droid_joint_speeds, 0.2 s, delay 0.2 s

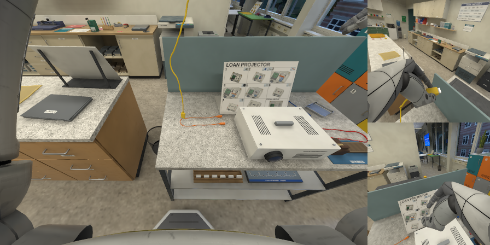R joints 127 114 -95 104 -77 66 -114, 521 -421 1343, 36 53 -76, 82 -57 0, 14, tips 15 29 134, 16 73 135, 7 47 80, -11 43 71. L joints 124 29 -68 59 -118 104 -54, 702 -45 1422, 61 -28 -75, -41 -91 0, 8, tips 15 -31 134, 18 -61 136, 7 -48 68, -11 -47 60. Torso joints 713. Base. Head 0 48. Camera 134 -3 1410, 67 0 -74, 0 -100 0

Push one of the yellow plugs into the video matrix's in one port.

[0.00, 0.00, 0.00, 0.00, 0.00, 0.00, 0.00, 0.86, 0.000, 0.000, 0.000, 0.000, 0.000, 0.000, 0.000, 0.000, 0.000, 0.000, 0.000, 0.000, 0.00, 0.00, 0.00, 0.00, 0.00, 0.00, 0.00, 1.00, 0.000, 0.000, 0.000, 0.000, 0.000, 0.000, 0.000, 0.000, 0.000, 0.000, 0.000, 0.000, 0.000, 0.000, 0.000, 0.00, 0.00, 0.00]
